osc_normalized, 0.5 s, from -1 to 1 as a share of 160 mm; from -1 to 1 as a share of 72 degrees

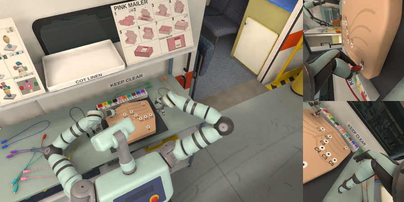R 439 -318 132, 0 0 -100, 100 0 0, 81, tips 13 -10 103, 18 89 104, 3 90 105. L 589 -33 72, 66 0 -75, 5 100 4, 0, tips 10 -33 103, 13 -51 106, 5 -38 52. Base. Camera -223 49 1096, 58 -27 -76, -44 -90 -2

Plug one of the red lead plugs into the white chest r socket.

[0.000, 0.000, 0.000, 0.000, 0.000, 0.000, -1.00, 0.000, 0.000, 0.000, 0.000, 0.000, 0.000, 0.000, 0.000, 0.000, 0.000, 0.010, -0.030, 0.000, 0.000, 0.000, 1.00, 0.000, 0.000, 0.000, 0.000, 0.000, 0.000, 0.000, 0.000, 0.000, 0.000, 0.000, 0.000]
